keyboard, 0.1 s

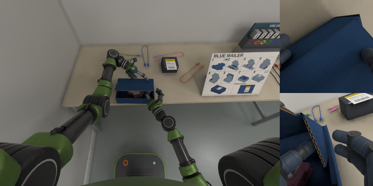R 94 661 426, 6 19 98, 98 18 -10, 21, tips 0 -21 144, 12 17 145, -12 18 146. L 4 684 545, 55 84 -4, 71 -49 -50, 102, tips 0 60 145, 12 -58 147, -12 -59 146. Base. Head 0 58. Camera 1576, 0 85 53, 100 0 0

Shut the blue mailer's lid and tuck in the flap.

R> d1 r7 s11 q2 l4 z10 L> x1
